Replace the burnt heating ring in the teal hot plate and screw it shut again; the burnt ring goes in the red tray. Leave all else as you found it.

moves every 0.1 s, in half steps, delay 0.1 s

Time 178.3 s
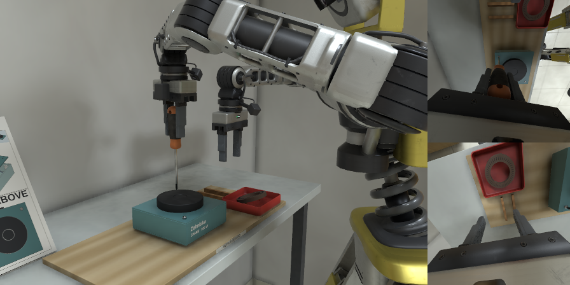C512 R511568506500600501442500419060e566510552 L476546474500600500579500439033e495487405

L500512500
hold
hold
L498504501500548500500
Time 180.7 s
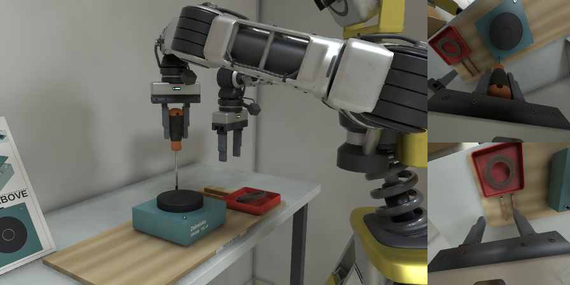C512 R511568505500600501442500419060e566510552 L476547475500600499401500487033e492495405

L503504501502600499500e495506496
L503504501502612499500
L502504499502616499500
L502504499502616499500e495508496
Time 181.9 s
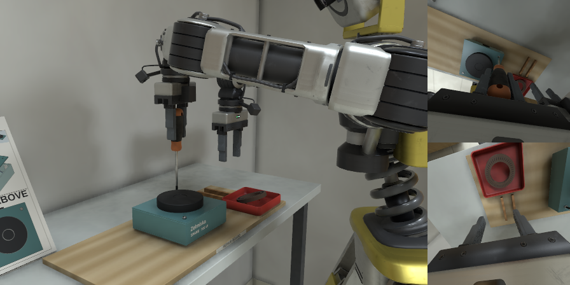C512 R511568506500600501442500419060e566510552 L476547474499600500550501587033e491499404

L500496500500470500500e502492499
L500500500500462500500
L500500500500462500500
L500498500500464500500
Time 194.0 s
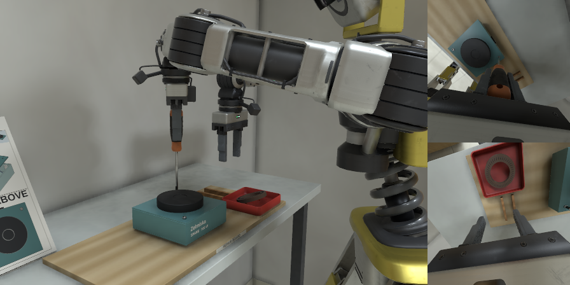C512 R511568506500600501442500419060e566510552 L476548474499600500490500599033e491497404

L501478502506492498500
L501478502512482497500
L500474496522466493500
R499498498 L500472486530454488500
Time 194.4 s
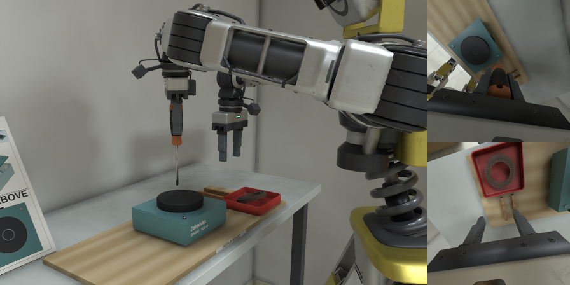C512 R511568506500600500442500419060e566510552 L477543475501600506480494598033e489496399

R492490488496508500500 L501480468536446482500
R483480473490518499500 L502488456537440476500
R470464453483530499500 L503494446538440471500
R459450436477540501497 L504498440539442465500
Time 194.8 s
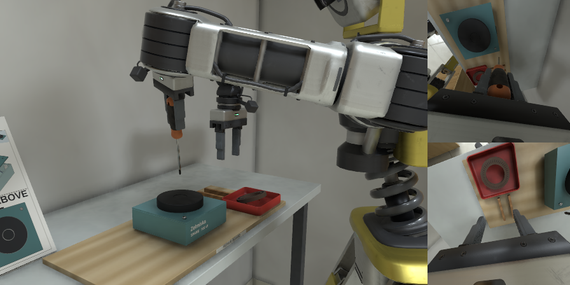C512 R508565501500600495434496425060e561508551 L477539467506593535439475576033e481501373

R452442426473548498500 L503500438538444459500
R450438423471550495496 L502498440536446456500e514548377
R449436424469550492500e448474481 L501496442533452455500
R449436421469550489500e449468480 L501496447531458459500
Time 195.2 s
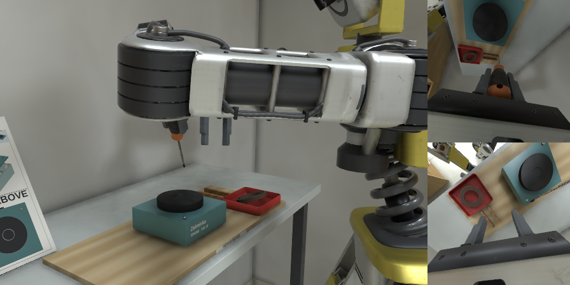C512 R498552485497597475412486455055e549503548 L477539454511576564408483536033e484512346

R449436421468550487500e450472477 L500498460523470469500
R450438423469548484496e452482476 L500500474515482479500
R452438429470544483500e456480476 L501500490507492488500
R455444434471540485500e459482474 L501500497
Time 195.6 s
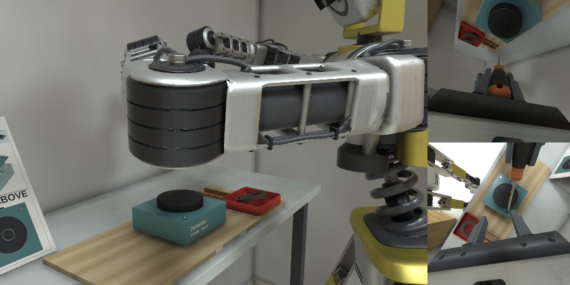C512 R486537468495589455401491494051e538498543 L478538446511563577401500515033e488517335

R465456449478530488500e475484483
R478472466485520491500e482492487
R489486483492510495500
hold
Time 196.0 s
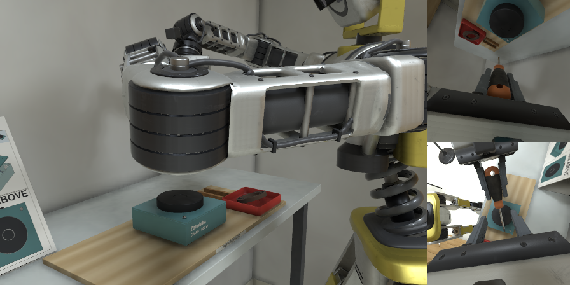C512 R480529458492582444401500515051e534495540 L478538446512563577401500515033e488517335

hold
hold
hold
R500508496
R498516489
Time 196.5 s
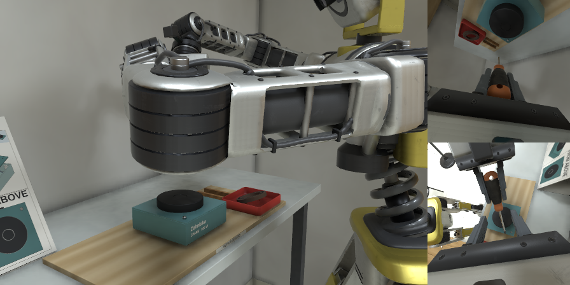C512 R479529458492582444401500515051e534496540 L478538446512563577401500515033e488517335

R496528479
R496538472498500501500
R495544470
R496544472
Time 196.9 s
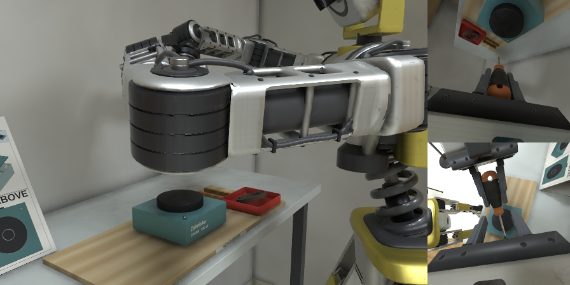C512 R479536453492582443401500515051e530498538 L478538446512563577401500515033e488517335

R495536474
R497528481
R500518488
R500510493
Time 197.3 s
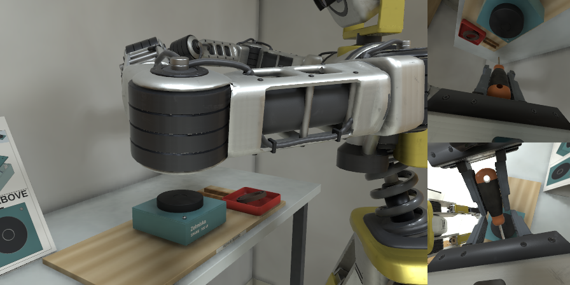C512 R478543448491582443401500515051e527500536 L478538446512563577401500515033e488517335

hold
hold
R500498500500500500460
hold
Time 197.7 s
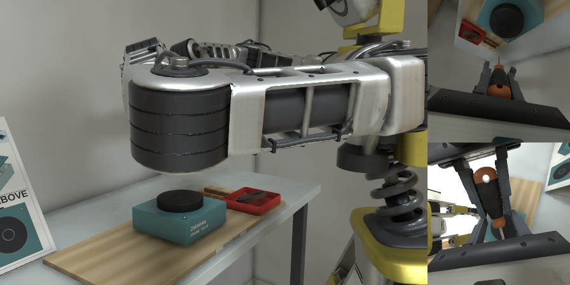C512 R478544447491582443401500515047e526500536 L478538446512563577401500515033e488517335

R500500500
hold
hold
hold
L503500501500500500527
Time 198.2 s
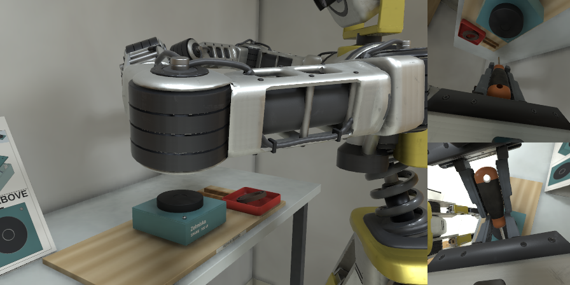C512 R478544447492582443401500515026e526500536 L478538446511563577401500515033e488517335

hold
L500500500
hold
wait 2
L500496496
